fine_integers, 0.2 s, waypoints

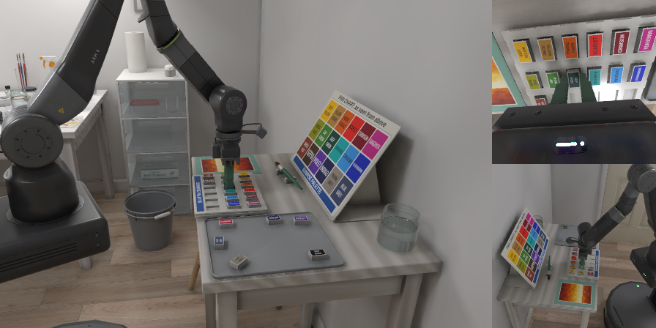R 503 -106 832, 1 0 -100, -41 -91 0, 19. Base. Camera 2 -936 1292, 51 77 -39, 83 -55 2
50293,-10599,83204,-30681,6661,-78,1933,0,0,0

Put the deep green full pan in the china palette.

50279,-10625,82817,-30680,6662,-82,3435,-19,6,-1
